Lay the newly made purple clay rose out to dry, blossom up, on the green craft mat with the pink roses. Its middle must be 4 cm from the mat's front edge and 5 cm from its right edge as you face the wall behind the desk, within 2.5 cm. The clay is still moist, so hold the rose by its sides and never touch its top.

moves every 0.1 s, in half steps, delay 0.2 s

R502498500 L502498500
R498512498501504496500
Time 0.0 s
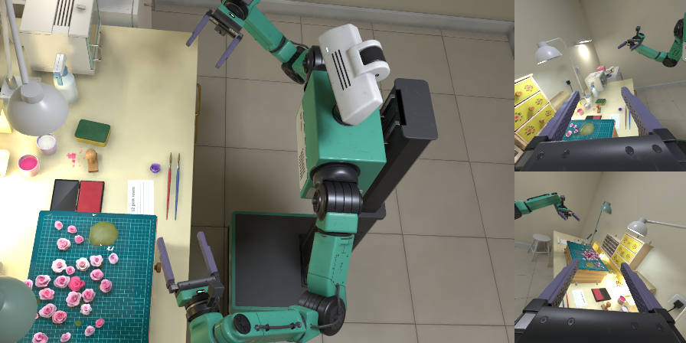C560 R508796495455507411415467541080e583844534 L502799373468507594593523530080e584824342

R492534490504510491500
R485556483507516483500
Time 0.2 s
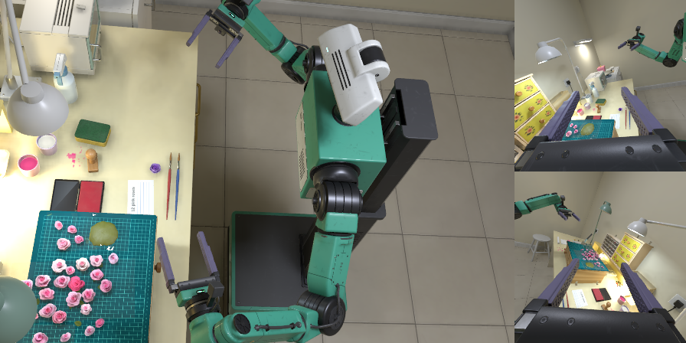C560 R508796495454507411415467541080e583844534 L502799373468507594593523530080e584824342

R481570480508520479500
R478584475509522477500
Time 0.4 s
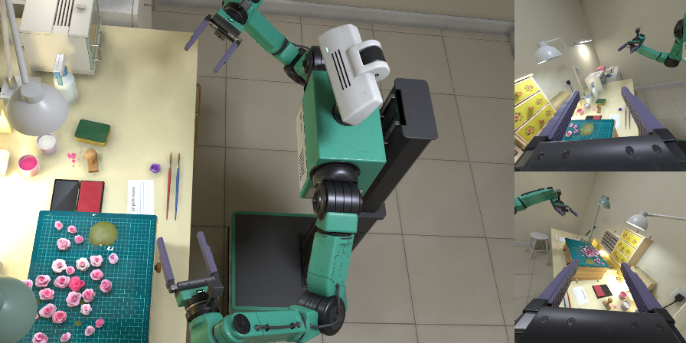C560 R506803493449513415416471546080e587845533 L502799373468507594593523530080e584824342

R475596471511524476500
R474602468511524476500
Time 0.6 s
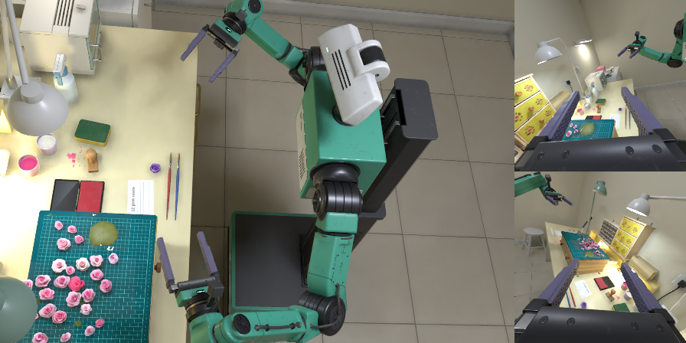C560 R503812490444520420418477552080e591846531 L502799373468507594593523530080e584824342

R474604468511524476496
R476604469511524476500
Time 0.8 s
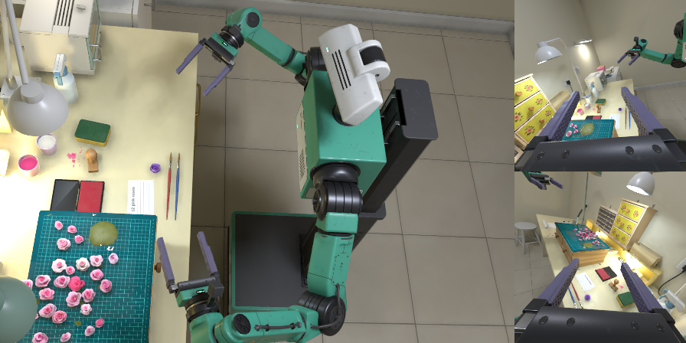C560 R500823486439528426421482558080e595847529 L502799373468507594593523530080e584824342

R476604469511524476492e513506484
R476604469509524475500e502510482
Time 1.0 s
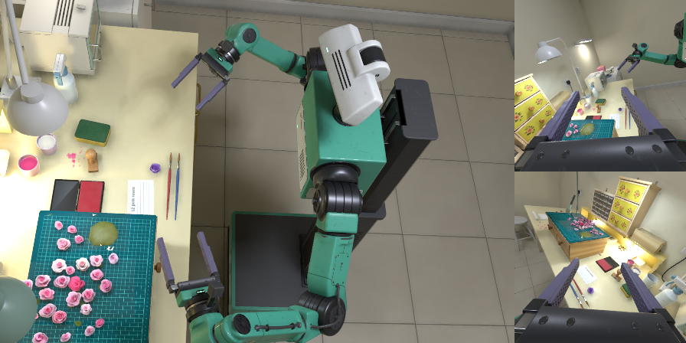C560 R497834483436537433425487565076e598847528 L502799373468507594593523530080e584824342

R476602469509524475496e493512482
R475604471511524476500e484514478
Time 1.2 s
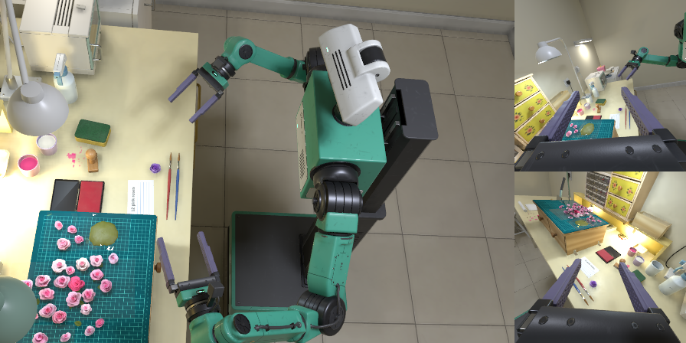C560 R494845479434545440430491571072e599848525 L502799373468507594593523530080e584824342

R475604473511524476496e478518469
R474604475511524476500e473522462
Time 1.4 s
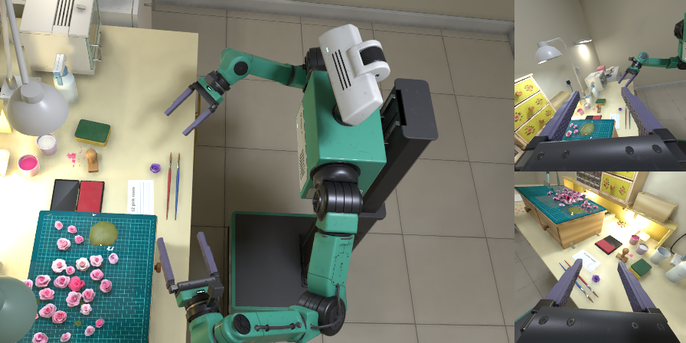C560 R491857475433553447435494576068e597850523 L502799373468507594593523530080e584824342

R474604475511524476496e468522455
R476594479511524476500e465520450
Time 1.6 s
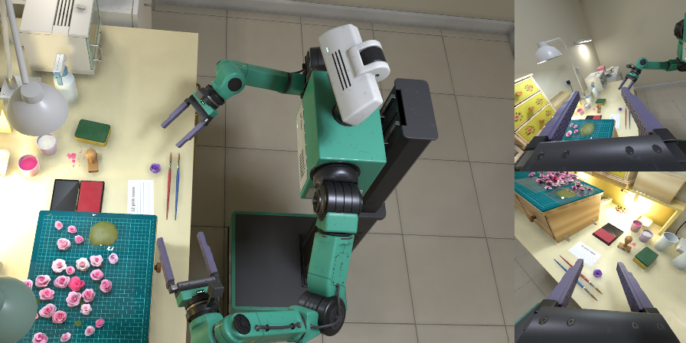C560 R488868472434560455442497581064e595852519 L502799373468507594593523530080e584824342

R476582485509524475500e461516452
R481564492509520477500e463510458
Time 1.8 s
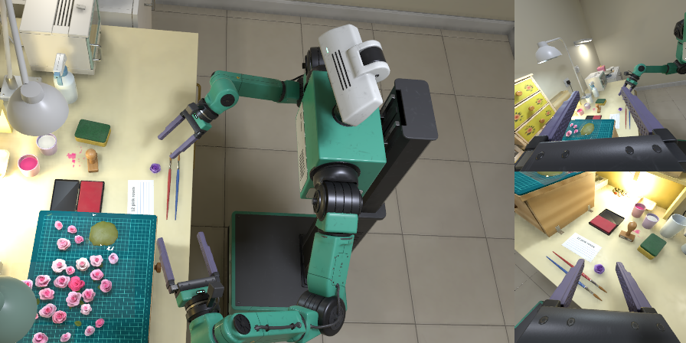C560 R485879470436568463449498586060e591854514 L502799373468507594593523530080e584824342

R487546495507516483500
R494528499504510489500
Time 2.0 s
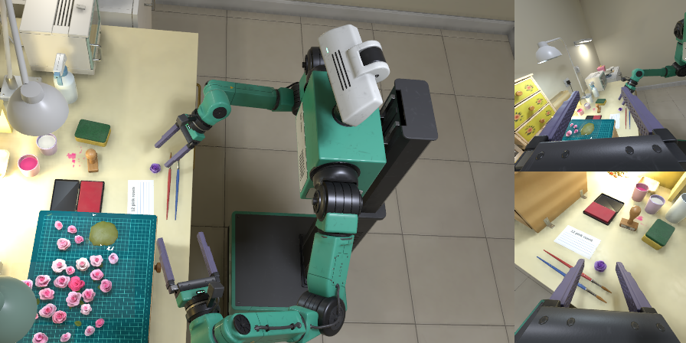C560 R483885469439573469455500589060e589855511 L502799373468507594593523530080e584824342

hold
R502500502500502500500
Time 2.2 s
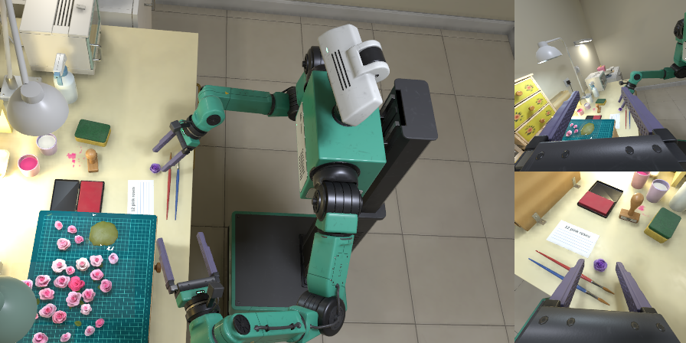C560 R482890468442577474460500592060e585856507 L501799372468507594593523530080e584824342

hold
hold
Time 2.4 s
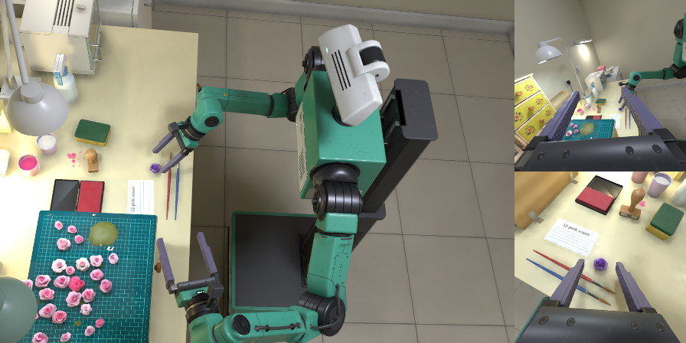C560 R482890468442577475460500592060e585856507 L502799373468507594593523530080e584824342

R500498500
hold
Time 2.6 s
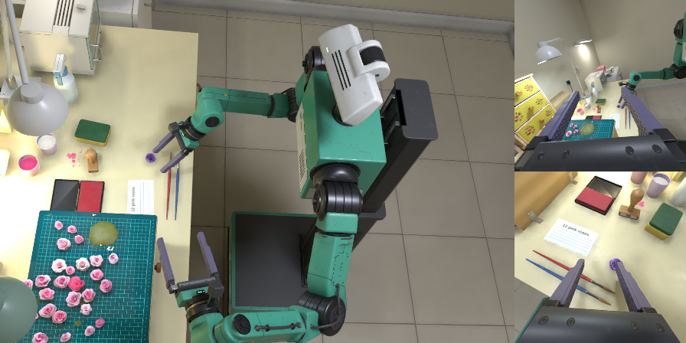C560 R482890468442577475461500592060e585856507 L502799373468507594593523530080e584824342

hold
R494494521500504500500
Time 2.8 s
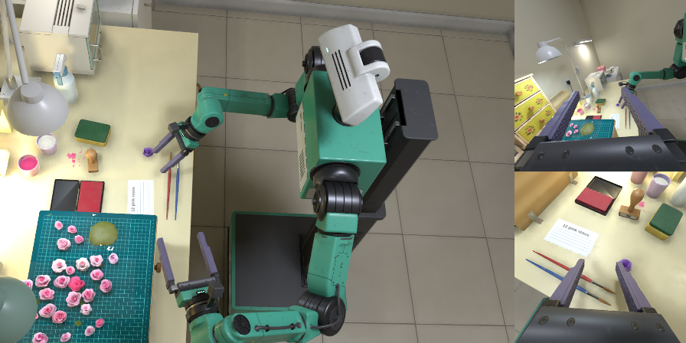C560 R482890468442577475461500592060e585856507 L502799373468507594593523530080e584824342

R479488547500510500500
R472494562500512500500
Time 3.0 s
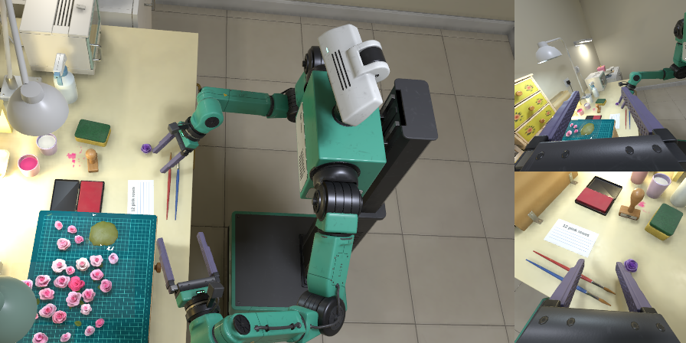C560 R481890470441577476462500592060e585856507 L502799372468507594593523530080e584824342

R472504562500514500500
R479508545500510500500
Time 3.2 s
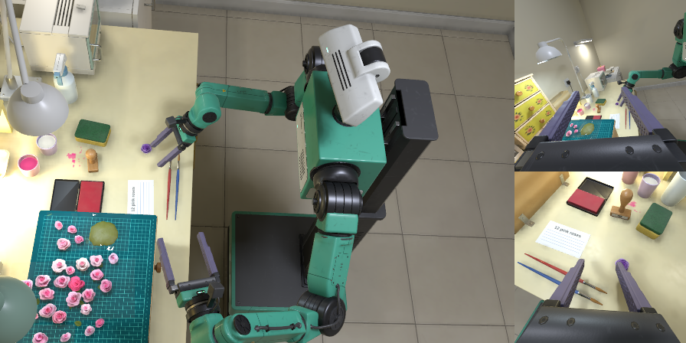C560 R478889476441577478466500594060e583855509 L502799373468507594593523530080e584824342

R492504519
R501498506500502502500
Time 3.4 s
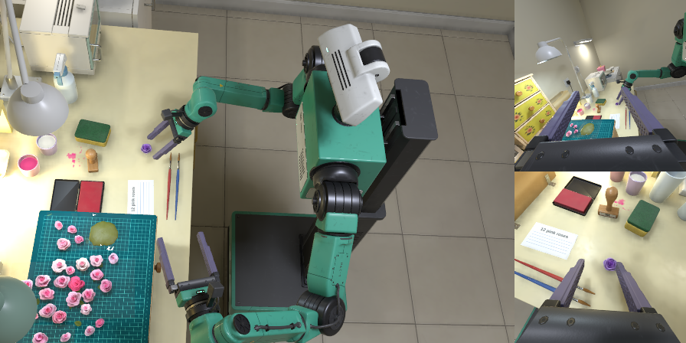C560 R476890480440578480469500595060e582855509 L501799373468507594593523530080e584824342

hold
L504498503
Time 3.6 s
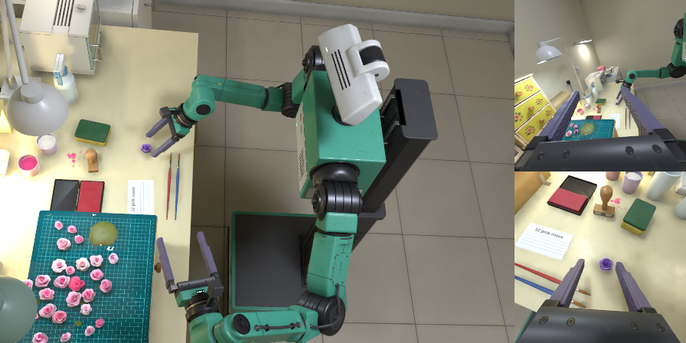C560 R475890482440577481470500595060e582855510 L501799373468507594593523530080e584824342

R493510503
R482526509
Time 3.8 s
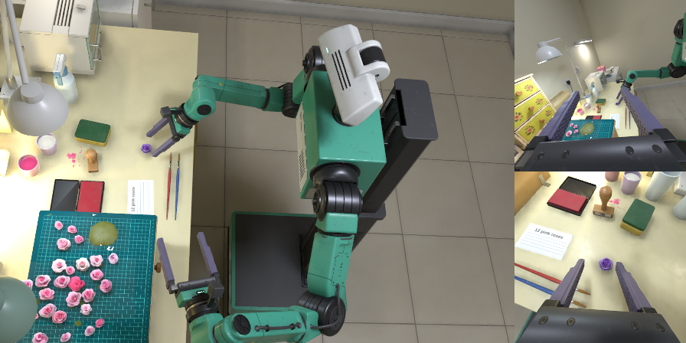C560 R475890482439577481470500596060e582855510 L502799373468507594593523530080e584824342

R478534510
R482532509500500500484
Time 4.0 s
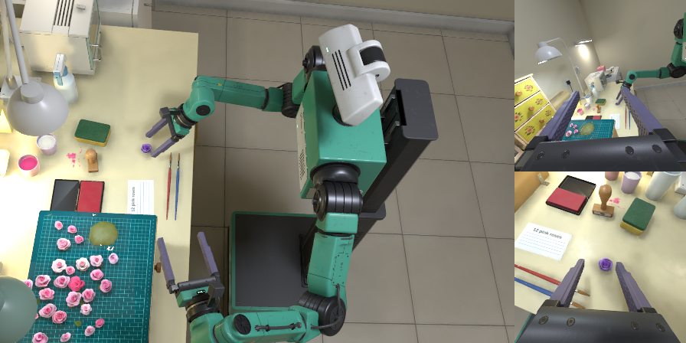C560 R473893482439577481470500596060e580855509 L502799373468507594593523530080e584824342

R488524508e490502490
R495516505e496502491
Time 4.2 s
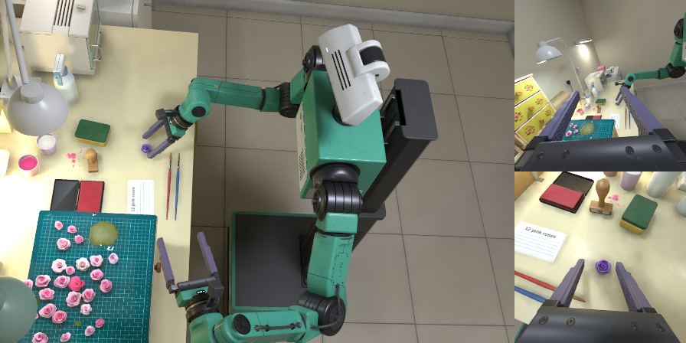C560 R471896483440577481470500596058e578855509 L501799373468507594593523530080e584824342

R500510502
hold
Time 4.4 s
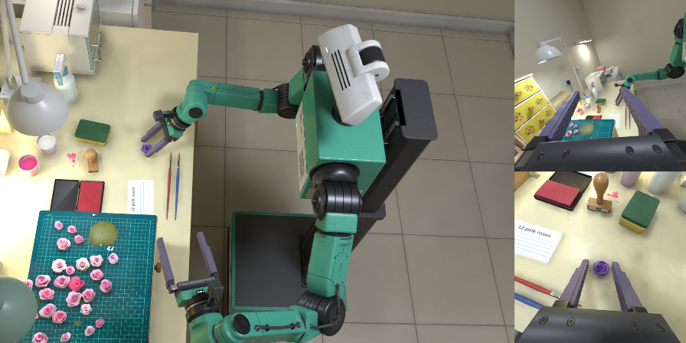C560 R470898484440577481470500596044e578855508 L502799373468507594593523530080e584824342

R502500502
hold
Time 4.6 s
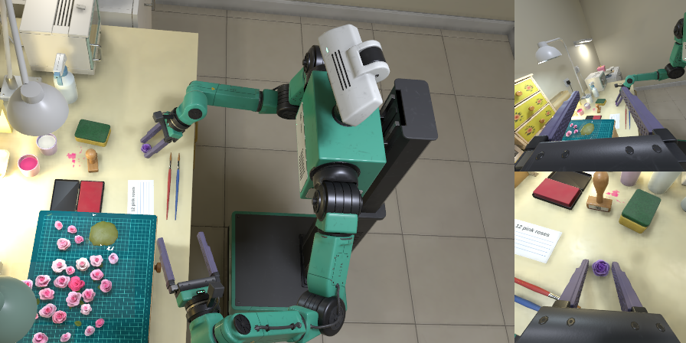C560 R470899484439577481470500596044e578855508 L502799373468507594593523530080e584824342

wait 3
R504498503
hold
R502498502
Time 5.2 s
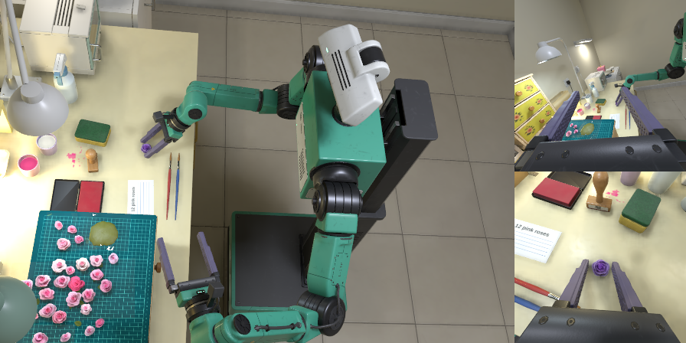C560 R470899484439577481470500596044e578855508 L502799373468507594593523530080e584824342

hold
hold
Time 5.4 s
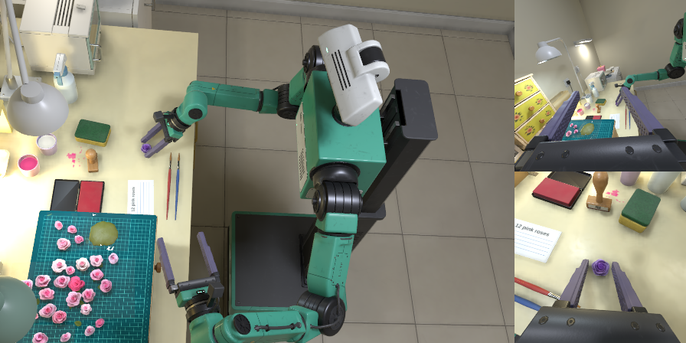C560 R470899484439577481470500596044e578855508 L502799373468507594593523530080e584824342

R502498502500500500497
R502498502500500500496
hold
R502498500500500500497
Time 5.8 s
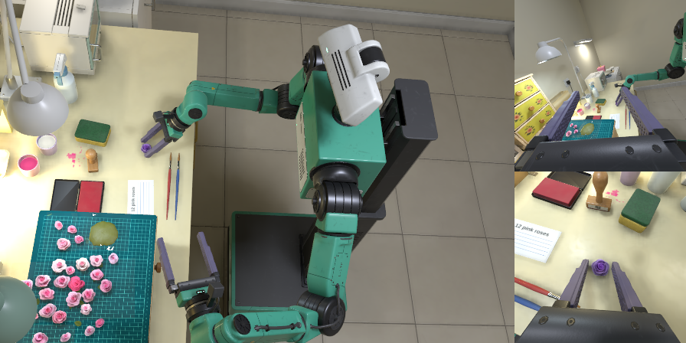C560 R470899484439577481470500596040e578855508 L502799373468507594593523530080e584824342

hold
R502498500500500500497
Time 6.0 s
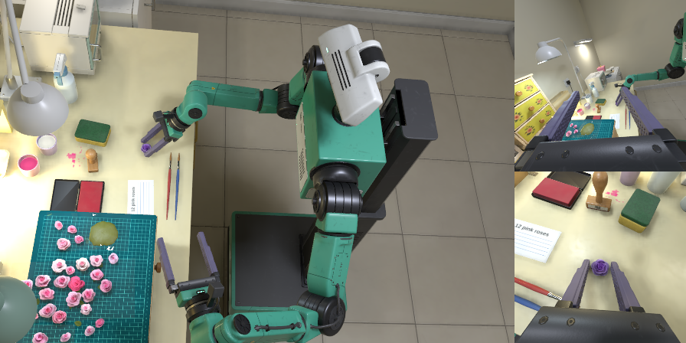C560 R470899484440577481470500596037e578855508 L502799373468507594593523530080e584824342

hold
R502500502500500500497
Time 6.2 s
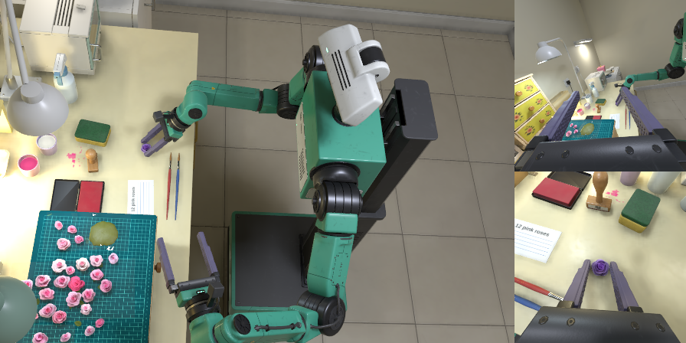C560 R470899484440577481470500596035e578855508 L502799373468507594593523530080e584824342

hold
hold
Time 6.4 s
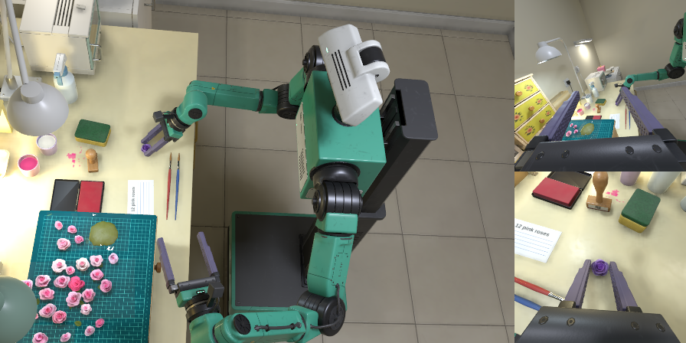C560 R470899484440577481470500596035e578855508 L502799373468507594593523530080e584824342

R502494500
R502478500
R500460498
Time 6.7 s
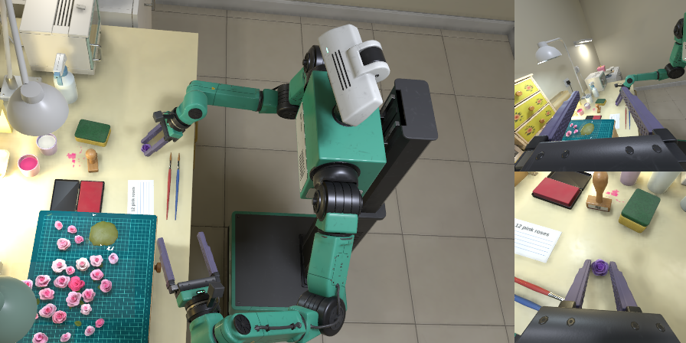C560 R470899484440578481470500596035e578855508 L502799373468507594593523530080e584824342

R502442490500496502500
R502428478500492500500
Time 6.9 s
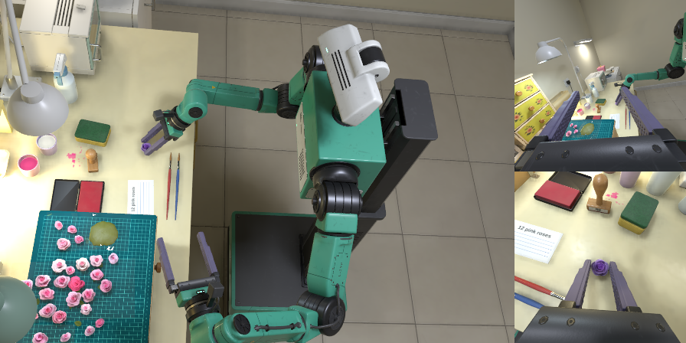C560 R470895484440578481471500596035e578855509 L502799373468507594593523530080e584824342

R503414462500490500500e469492510
R504408448500490500500e456482526
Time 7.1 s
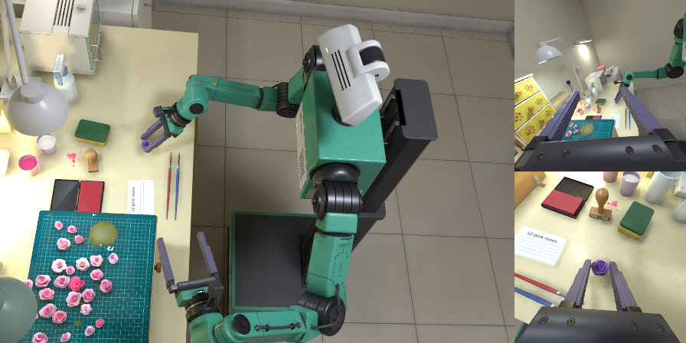C560 R470889482440577480469500595035e577855509 L502799373468507594593523530080e584824342

R505412434500488500500e446476526
R505420423498488500500e437472520
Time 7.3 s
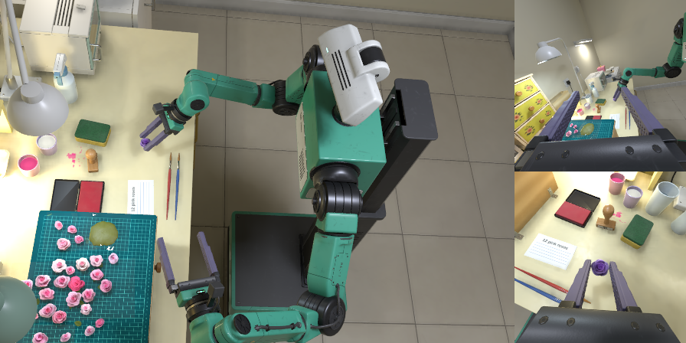C560 R470880477440577478465500594035e574854510 L502799373468507594593523530080e584824342

R507430414498488500500e431470509
R506438407500486498500e429466496
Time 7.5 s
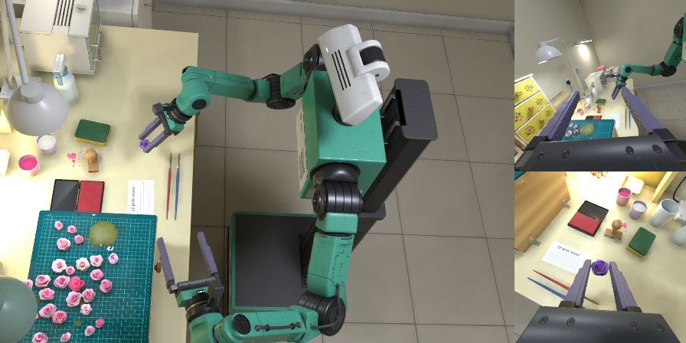C560 R471871470441577476461499592035e569851513 L502799373468507594593523530080e584824342

R507444403498486500500e429462488
R507450400498488500500e433462479
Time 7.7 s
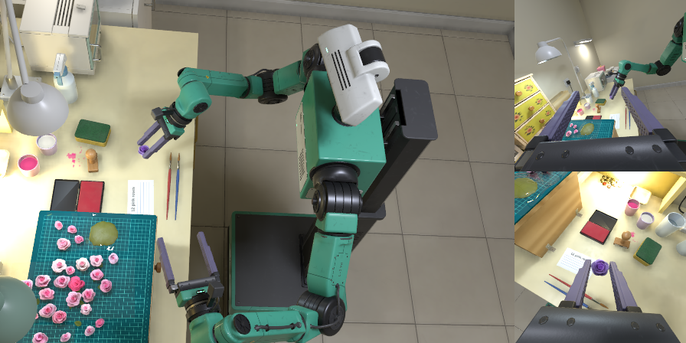C560 R471862457443577473456499590035e558847514 L502799373468507594593523530080e584824342

R508458398498488500500e438462465
R509464394498486500500e441458458
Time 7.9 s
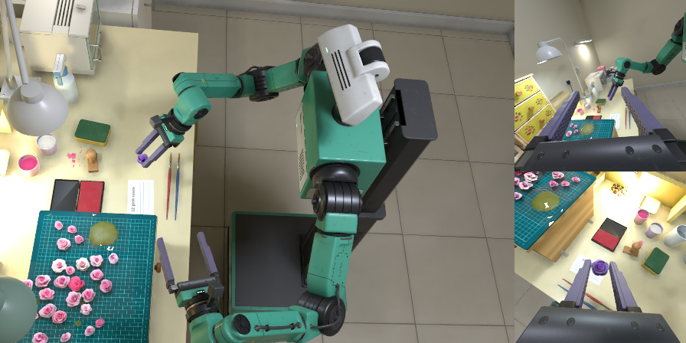C560 R472858449444577471453499588035e554844513 L502799373468507594593523530080e584824342

R509470392498486500500e443452458
R507478391498488500500e448452451
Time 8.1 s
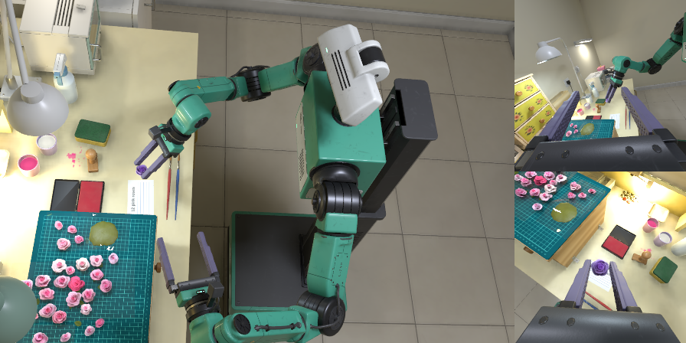C560 R472853435446578468448500586035e544838507 L502799373468507594593523530080e584824342

R507488391498488500500e458454443
R509496394498486502500e467456440
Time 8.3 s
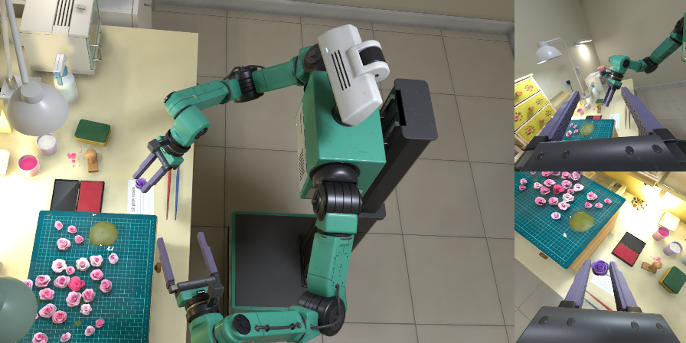C560 R473851423447578465445500583035e538832502 L502799373468507594593523530080e584824342

R508508406498486502500e478466445
R507520424498488502500
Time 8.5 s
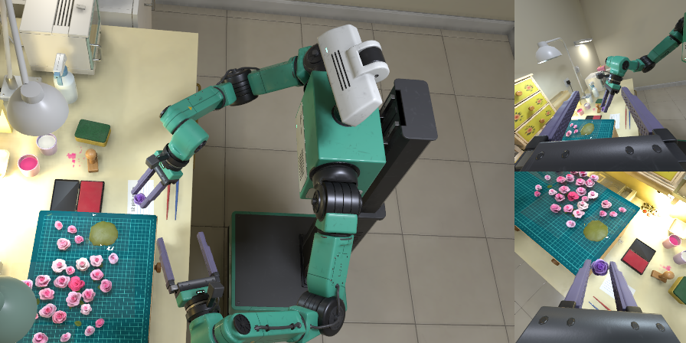C560 R473851414449578464442500582035e536830499 L502799373468507594593523530080e584824342

R506528450498490502500
R505532473498492500500
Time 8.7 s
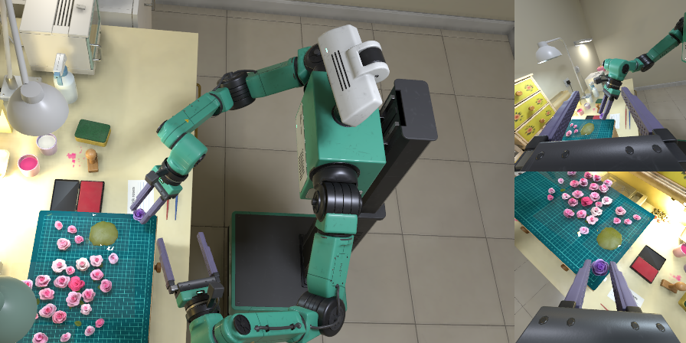C560 R474853403450578461438499578035e533825490 L502799372468507594593523530080e584824342

R504532491
R502528498
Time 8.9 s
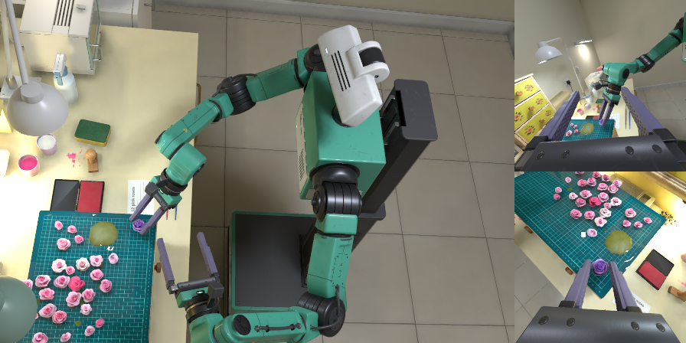C560 R474857399452578460435500576035e534826488 L502799372468507594593523530080e584824342

R502518500
R502510500
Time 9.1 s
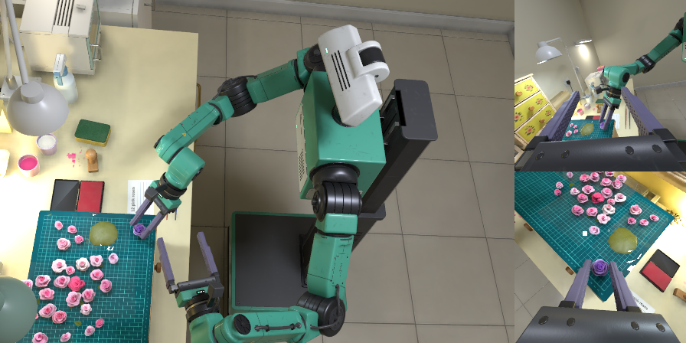C560 R474860399452578459435500576035e535827488 L502799373468507594593523530080e584824342

R502504502
hold
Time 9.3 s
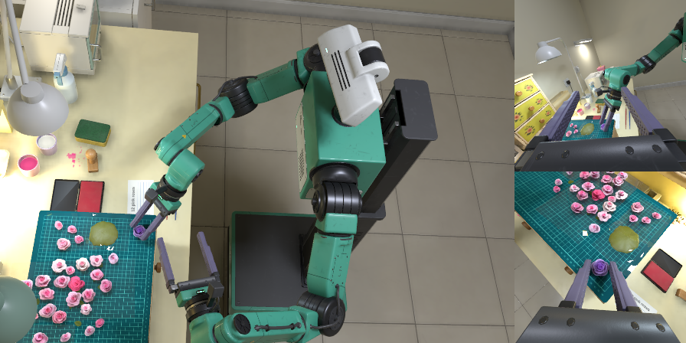C560 R474861399452578459435500576035e535827488 L502799373468507594593523530080e584824342

hold
R502500502500500500519
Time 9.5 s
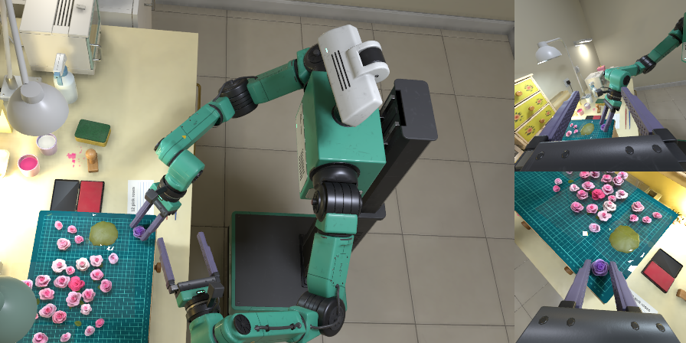C560 R474861399452577459435500576035e535828488 L502799373468507594593523530080e584824342

hold
hold
hold
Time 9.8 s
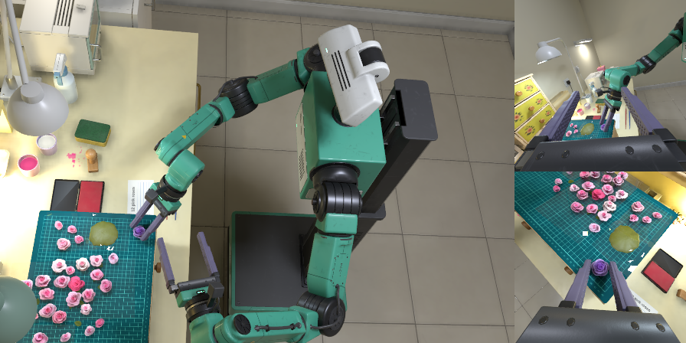C560 R474861399452577459435500576042e535828488 L502799373468507594593523530080e584824342

R504492503
R507478505
